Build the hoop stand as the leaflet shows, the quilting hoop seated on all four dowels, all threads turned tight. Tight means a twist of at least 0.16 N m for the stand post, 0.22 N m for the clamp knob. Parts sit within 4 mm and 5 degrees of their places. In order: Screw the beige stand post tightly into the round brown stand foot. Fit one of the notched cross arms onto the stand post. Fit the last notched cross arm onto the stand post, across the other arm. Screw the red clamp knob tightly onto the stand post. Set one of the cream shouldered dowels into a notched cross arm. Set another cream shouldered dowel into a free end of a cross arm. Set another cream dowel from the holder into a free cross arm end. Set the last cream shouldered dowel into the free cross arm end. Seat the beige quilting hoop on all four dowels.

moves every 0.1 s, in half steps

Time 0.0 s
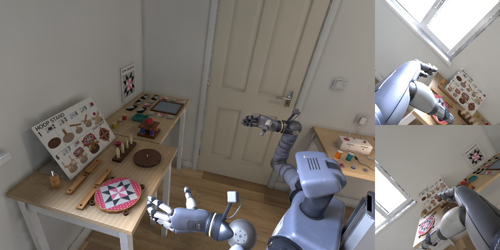C528 R588621479419513443441480578096t515488623i521606624m504606625r487607622l472604602e653697509 L496623364453515587588504547096t515512623i521394624m504394625r487393622l472396602e525677283

hold
R500496500 L500496500
R500488500e500490500 L500488500e500490500
R500478500e500478500 L500478500e497480503
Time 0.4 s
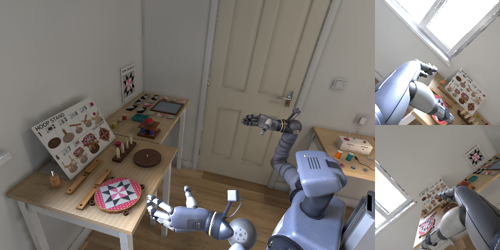C528 R588619479419513442441480578096t515488623i521606624m504606625r487607622l472604602e653696509 L496621364453515587588504547096t515512623i521394624m504394625r487393622l472396602e526676283

R502468499e500468500 L500468500e497470503
R500460500e501458502 L500458500e506456493
R500452500e501452502 L502452499e515442485
R502450499e501450502 L502450499e514442487
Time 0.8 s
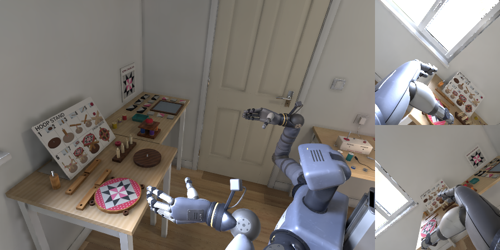C528 R588610479419513442441480578096t515488623i521606624m504606625r487607622l472604602e653688510 L496612364453515587588504547096t515512623i521394624m504394625r487393622l472396602e527667281

R502454499e500454500 L500454500e501452497
R500456500e500456500 L500454500e500456500
R498456501e500456500 L499456503e500456500
R500456500e500456500 L500456500e500456500
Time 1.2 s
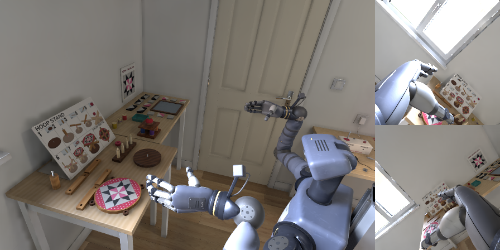C528 R588600479419513442441480578096t515488623i521606624m504606625r487607622l472604602e653677510 L496602364453515587588504547096t515512623i521394624m504394625r487393622l472396602e528656280

R500460500e500460500 L502460499e495464504
R500462500e500462500 L500462500e497464503
R500462500e500464500 L500462500e498464501
R500460500e500460500 L500460500e501458497
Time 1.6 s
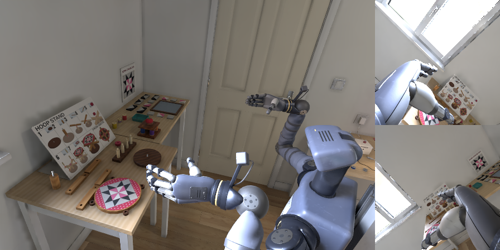C528 R588592479419513443441480578096t515488623i521606624m504606625r487607622l472604602e653669510 L496594364453515587588504547096t515512623i521394624m504394625r487393622l472396602e527648281

R500460500e500462500 L502460499e500460500
R500460500e500460500 L500458500e500460500
R500462500e500462500 L500464500e497464503
R500462500e500462500 L500462500e500462500
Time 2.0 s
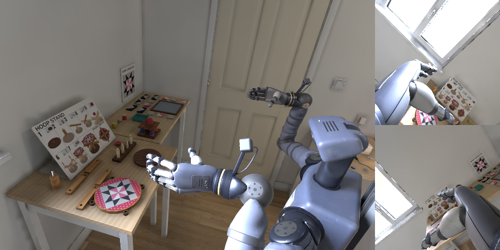C528 R588584479419513442441480578096t515488623i521606624m504606625r487607622l472604602e653661510 L496586364453515587588504547096t515512623i521394624m504394625r487393622l472396602e527640281

R500462500e500462500 L501462502e500462500
R502464499e499464498 L500462500e498464501
R502460499e500460500 L500460500e500460500
R500460500e500462500 L500462500e498462501
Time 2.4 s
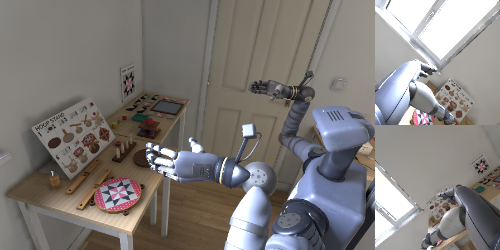C528 R588576479419513443441480578096t515488623i521606624m504606625r487607622l472604602e653652510 L496578364453515587588504547096t515512623i521394624m504394625r487393622l472396602e527631281

R500462500e500464500 L500462500e495466504
R500468500e499470498 L500468500e491474508
R500476500e500478496 L500476500e485486515
R500488500 L500488500e491496508
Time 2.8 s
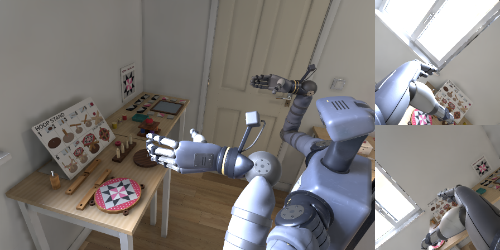C528 R588569479419513443441480578096t515488623i521606624m504606625r487607622l472604602e653646509 L496571364453515587588504547096t515512623i521394624m504394625r487393622l472396602e526626283

Le497498503
hold
hold
hold
R500492500 L500492500e500492500
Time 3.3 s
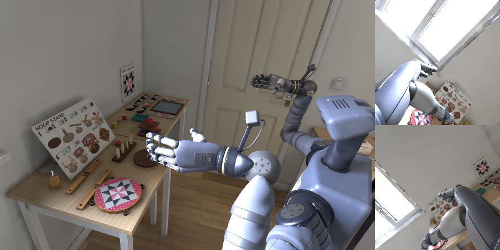C528 R588569479419513443441480578096t515488623i521606624m504606625r487607622l472604602e653645509 L496571364453515587588504547096t515512623i521394624m504394625r487393622l472396602e525626283

R500482500e500482500 L500482500e500482500
R500472500e500472500 L500472500e500472500
R502462499e500462500 L502462499e500462500
R502452499e501452502 L502452499e505450496
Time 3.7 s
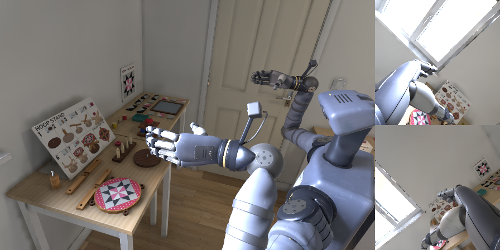C528 R588564479419513442441480578096t515488623i521606624m504606625r487607622l472604602e653640509 L496566364453515587588504547096t515512623i521394624m504394625r487393622l472396602e526620283

R500444500e500444504 L500444500e515436485
R500450500e499450503 L500450500e514442487
R500456500e500458500 L500456500e503456497
R500456500e500456500 L500456500e498456501
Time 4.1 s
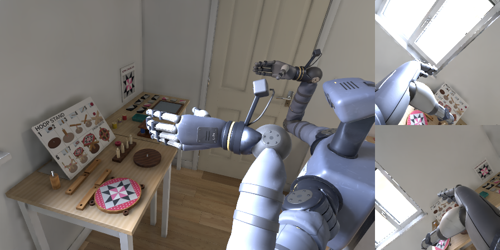C528 R588553479419513442441480578096t515488623i521606624m504606625r487607622l472604602e653629510 L496555364453515587588504547096t515512623i521394624m504394625r487393622l472396602e528608281

R500458500e500458500 L500458500e499460503
R500458500e500458500 L500458500e500458500
R500458500e500458500 L500458500e500456500
R500458500e500460500 L500458500e500458500
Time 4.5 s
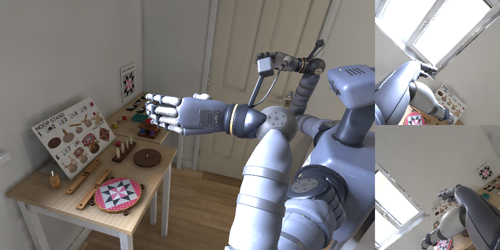C528 R588544479419513442441480578096t515488623i521606624m504606625r487607622l472604602e653620510 L496546364453515587588504547096t515512623i521394624m504394625r487393622l472396602e528599281

R500458500e500458500 L500458500e500458500
R500456500e500456500 L500456500e502456499
R500456500e500456500 L500458500e500458500
R502458499e502458499 L502458499e498460501
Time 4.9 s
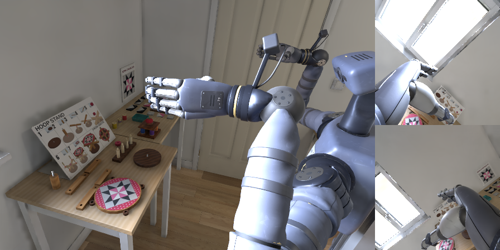C528 R588535479419513442441480578096t515488623i521606624m504606625r487607622l472604602e653611510 L496537364453515587588504547096t515512623i521394624m504394625r487393622l472396602e528590281

R500458500e500458500 L502456499e498458501
R500460500e500460500 L500458500e498460501
R500460500e500460500 L500460500e500460500
R500460500e500460500 L500460500e500460500
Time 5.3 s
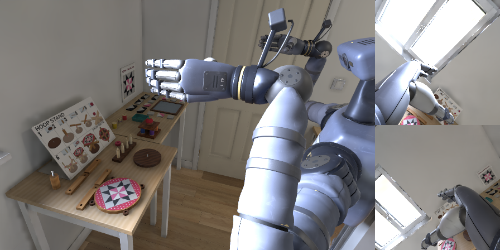C528 R588526479419513443441480578096t515488623i521606624m504606625r487607622l472604602e653602510 L496528364453515587588504547096t515512623i521394624m504394625r487393622l472396602e528581281

R500460500e500460500 L500460500e500460500
R500462500e500464500 L500464500e495466504
R500470500e501472497 L500470500e488478512
R500482500e500482496 L501480502e483490516
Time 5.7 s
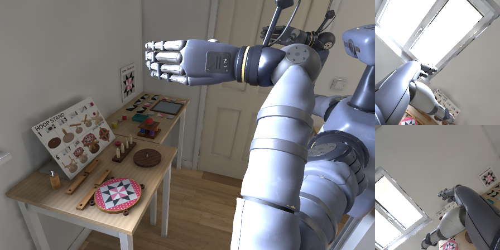C528 R588518479419513443441480578096t515488623i521606624m504606625r487607622l472604602e653594510 L496520364453515587588504547096t515512623i521394624m504394625r487393622l472396602e526574282

R500492500
hold
hold
hold
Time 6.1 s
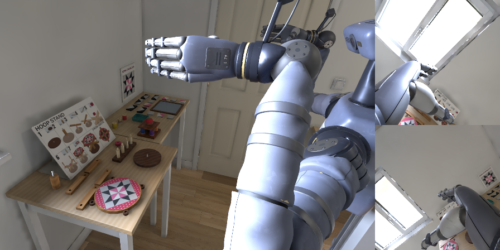C528 R588518479419513443441480578096t515488623i521606624m504606625r487607622l472604602e653593509 L496519364453515587588504547096t515512623i521394624m504394625r487393622l472396602e525574283

hold
B501500499
B508500495
B520500486
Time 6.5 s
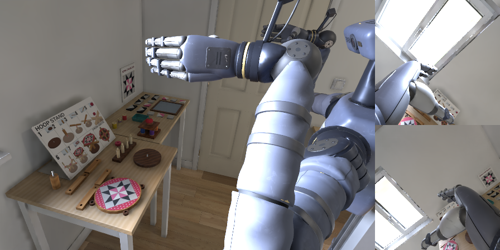C528 R588517479419513443441480578096t515488623i521606624m504606625r487607622l472604602e653593510 L496519364453515587588504547096t515512623i521394624m504394625r487393622l472396602e524574284

B535499475
R489504514 B547499466
L486504517 B556498461
R493504514 B560498457
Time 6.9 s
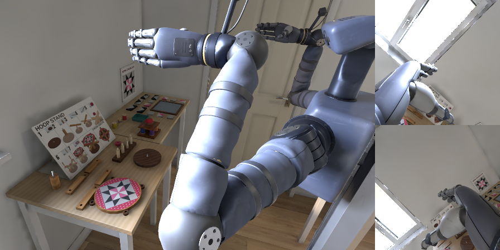C528 R583517495414514450449480583096t515488623i521606624m504606625r487607622l472604602e651593519 L481519389461515591592504539096t515512623i521394624m504394625r487393622l472396602e502573306

B561497456
B557498460
B550498466
B540499473
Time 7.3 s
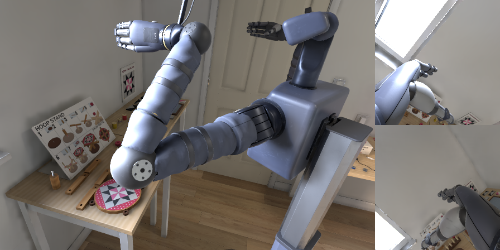C528 R580518517409513461459480589096t515488623i521606624m504606625r487607622l472604602e650593532 L465519424472515595596504527096t515512623i521394624m504394625r487393622l472396602e477573338

B527499481
R502496490 B512500493
R505496487 L507496486 B508500504
B517500516
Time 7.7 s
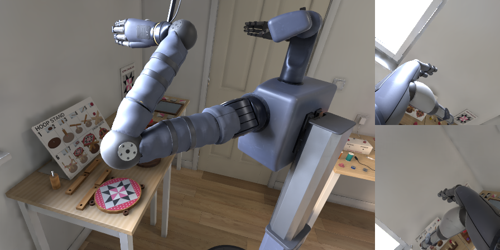C528 R578518524408514464462481590096t515488623i521606624m504606625r487607622l472604602e648593537 L460520435476515596597504524096t515512623i521394624m504394625r487393622l472396602e470574348

B532500528
L486506513 B545501539
R475508524 B555502547
B561503551
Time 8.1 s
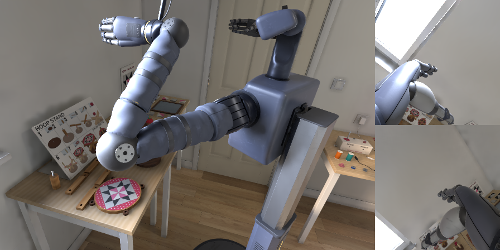C528 R556517533412513455453480586096t515488623i521606624m504606625r487607622l472604602e624593554 L449519432466515593594504534096t515512623i521394624m504394625r487393622l472396602e465574349

B562503552
L505498487 B560503550
B554502545
B546502538
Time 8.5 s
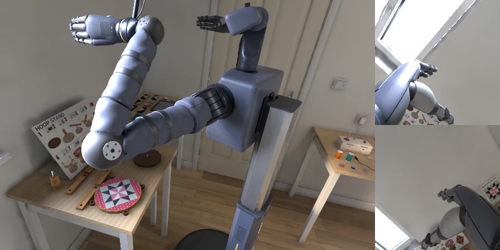C528 R520517545420514442440480578096t515488623i521606624m504606625r487607622l472604602e585593576 L429519429452515587588504548096t515512623i521394624m504394625r487393622l472396602e458574349

B535501530
B522501518
R512496497 L510496498
hold
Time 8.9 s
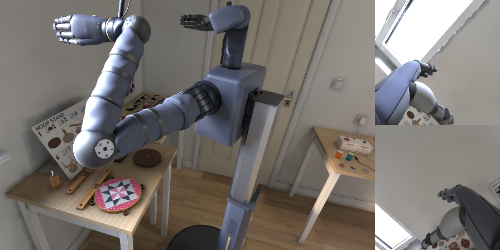C528 R504518549424514437436481574096t515488623i521606624m504606625r487607622l472604602e568593583 L420520428447516584585504553096t515512623i521394624m504394625r487393622l472396602e456574349

hold
hold
hold
R487504506 L487504506
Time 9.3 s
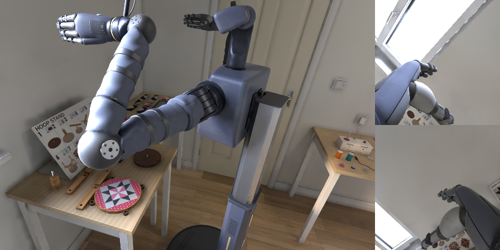C528 R508517547423513438436480574096t515488623i521606624m504606625r487607622l472604602e569593583 L423519426447515584585504553096t515512623i521394624m504394625r487393622l472396602e456573348

hold
hold
hold
hold
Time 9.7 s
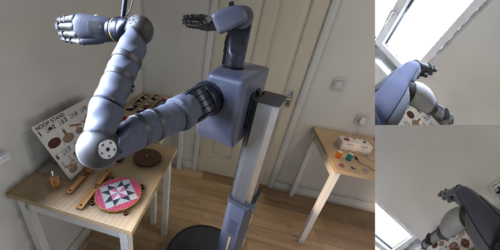C528 R507517548423513437436480574096t515488623i521606624m504606625r487607622l472604602e569593583 L422519427447515584585504553096t515512623i521394624m504394625r487393622l472396602e456574349

hold
hold
Li501500500r500513502l500503502
Li502500500m501500500r501546492l502524507
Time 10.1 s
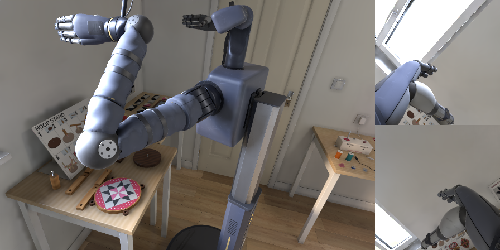C528 R506517548423513437436480574096t515488623i521606624m504606625r487607622l472604602e569593583 L422519427447515584585504553096t515512623i521394624m504394625r487396622l472396603e456574349

Li502500500m502500500r502561468l506556494
Lr502548450l507560465
Lr502520459l504536454
Ll501508468
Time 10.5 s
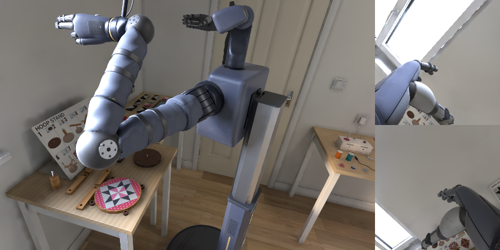C528 R507517548423513437436480574096t515488623i521606624m504606625r487607622l472604602e569593583 L422519427447515584585504553096t515512623i523394624m506394625r490460576l479462574e456574349

Ll500499486
Lt500499501i500503501m500502500r500499494
L492520501494504501500t500490501i500513501m500510500l501500497
L480548504485508500500t500488501i500514501m500512500
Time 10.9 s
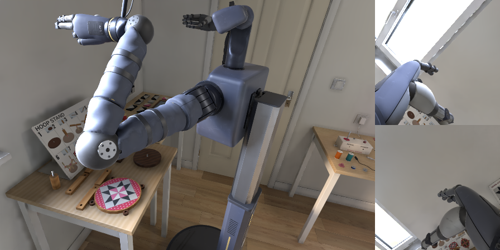C528 R507517548423513437436480574096t515488623i521606624m504606625r487607622l472604602e569593583 L422520427448516584585506552095t515509624i523400626m506397625r490460567l479461560e454576350

L464578507478512499500t500485501i501511500m500512500
L453594507473514499500t500487500i501510500m500512500
L453602507471516498500t500487500i500511500m500512500
L457602506471516498500t500497500i500501500m500501500
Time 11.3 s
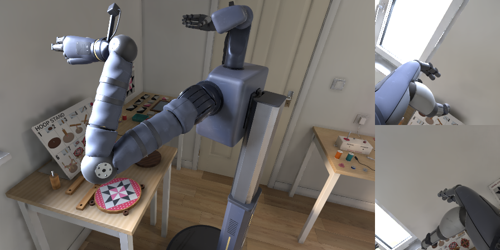C528 R506517548423514437436480574096t515488623i521606624m504606625r487607622l472604602e569593583 L413540429457532585590513541061t515491624i524416626m506414625r490460566l479461560e451600362

L459600507471516498500t501478497i499509499m500510498r500500498l500499499
L457600508469516498500t500497500i500503500m500505500r500501500l500499500
L455602511469518498500t501478496i499513498m500513498r500500499l500500499
L455602511470518500500t499508501i500498500m500499501r500500501l500500501
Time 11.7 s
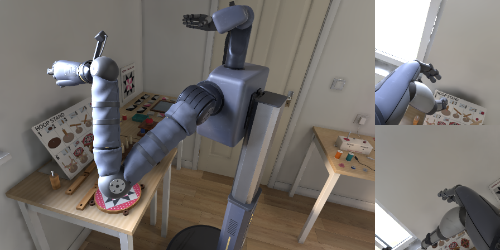C528 R507517548423513437436480574096t515488623i521606624m504606625r487607622l472604602e569593583 L404562430468551580595519525040t516478624i523423625m506422625r490460565l479461559e458616365

L455602511470516500500e537532490
L456602508471516498500
L456602508471516498500
L456600510471516499500
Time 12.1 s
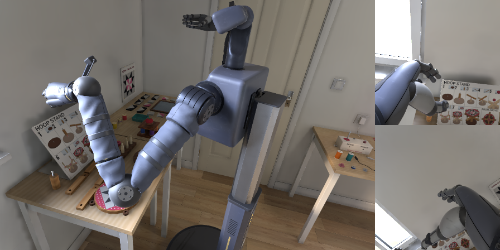C528 R507517548423513437436480574096t515488623i521606624m504606625r487607622l472604602e569593583 L395585432479568570597522509051t515486624i523420625m506420625r490460566l479461560e465621364

L456602510470516500500
L455602511469516498500
L455602511469516498500
L456600510471516499500
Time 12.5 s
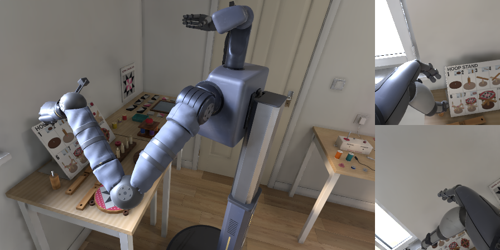C528 R506517548423513437436480574096t515488623i521606624m504606625r487607622l472604602e569593583 L387605434486581558598521494052t515487624i523420625m506420625r490460566l479461560e466620362

L457602512471518499500
L457602512471516499500
L455602513471516499500
L455602513469516498500
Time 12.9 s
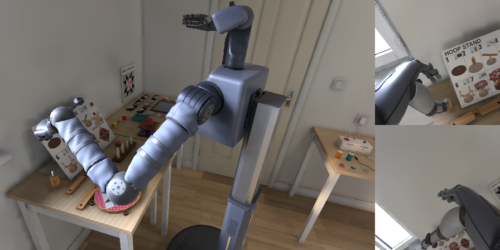C528 R507517548423513438436480574096t515488623i521606624m504606625r487607622l472604602e569593583 L377630436494592538595516475052t515487624i523420625m506419625r490460566l479461560e462619365

L455602513469516498500
L457602512471516499500
L457604512471516499500
L457602512471516499500
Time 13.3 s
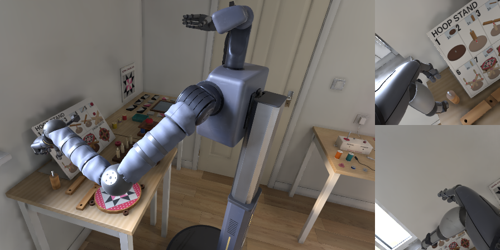C528 R506517548423513438436480574096t515488623i521606624m504606625r487607622l472604602e569593583 L368653437499599517591508460052t515487624i523420625m506419625r490460566l479461560e456620375

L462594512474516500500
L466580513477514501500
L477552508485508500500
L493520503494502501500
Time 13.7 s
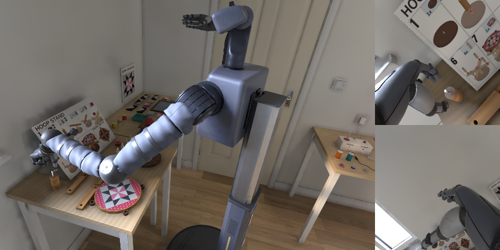C528 R506517548423513438436480574096t515488623i521606624m504606625r487607622l472604602e569593583 L361670439501600501587500451052t515487624i523420625m506419625r490460566l479461560e450621386

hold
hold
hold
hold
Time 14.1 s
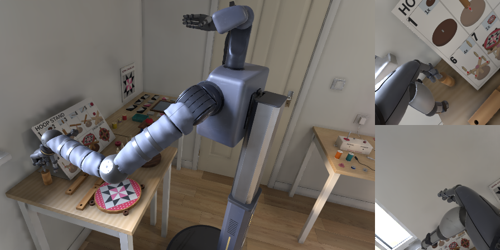C528 R507517548423513437436480574096t515488623i521606624m504606625r487607622l472604602e569593583 L361670439500600500587500451052t515487624i523420625m506419625r490460566l479461560e450621386

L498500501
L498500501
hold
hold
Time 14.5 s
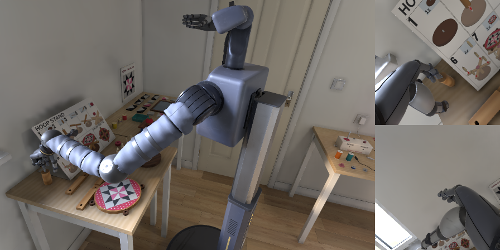C528 R506517548423513437436480574096t515488623i521606624m504606625r487607622l472604602e569593583 L361670439500600500587500451052t515487624i523420625m506419625r490460566l479461560e450621386

L490478507500492500500
L478460514500484500500
L457468525500476500500
L445492533500470500500
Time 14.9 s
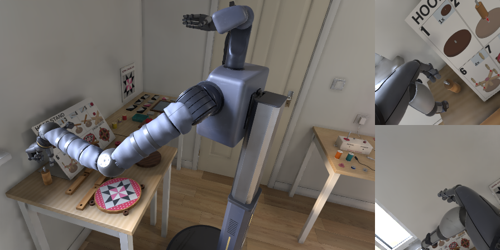C528 R507517548423513437436480574096t515488623i521606624m504606625r487607622l472604602e569593583 L354664443500600500593500463052t515487624i523420625m506419625r490460566l479461560e447619392

L453520532500474500500
L468538521498480501500
L486532508498488501500
hold
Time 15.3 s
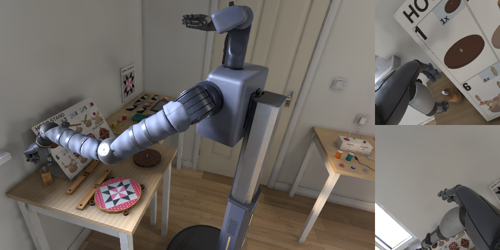C528 R506517548423513438436480574096t515488623i521606624m504606625r487607622l472604602e569593583 L348670447500600500597500475052t515487624i523420625m506419625r490460566l479461560e443617404

L501500497
hold
hold
hold
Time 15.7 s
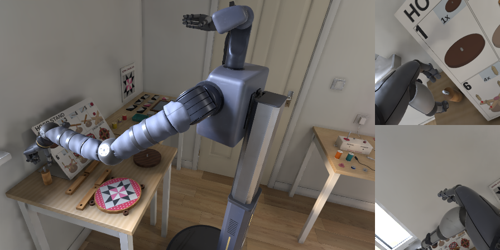C528 R507517548423513437436480574096t515488623i521606624m504606625r487607622l472604602e569593583 L348670446500600500597500475052t515487624i523420625m506419625r490460566l479461560e443617404

L497524499
L497548497
L499560498
L498558501
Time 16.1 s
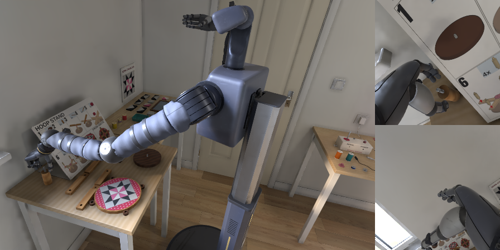C528 R507517548423513437436480574096t515488623i521606624m504606625r487607622l472604602e569593583 L348678446500600500597500475052t515487624i523420625m506419625r490460566l479461560e443617407

L501548502
L500534500
L500516500
hold
